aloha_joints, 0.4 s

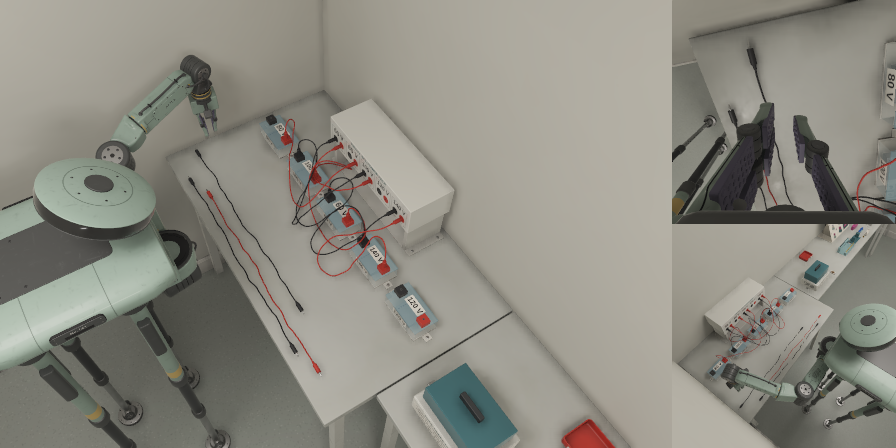R joints -98 111 83 76 -109 -101 -61, 538 479 174, 0 0 -100, 98 -19 0, 19. Torso joints 589. Base. Camera 164 -962 1669, 29 49 -82, 86 -52 0
[-1.706, 1.931, 1.448, 1.331, -1.899, -1.766, -1.063, 0.16, 0.589, 0.000, 0.000, 0.000]

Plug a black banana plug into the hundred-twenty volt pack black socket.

[-1.777, 1.872, 1.513, 1.287, -1.844, -1.705, -1.116, 0.16, 0.589, 0.000, 0.000, 0.000]
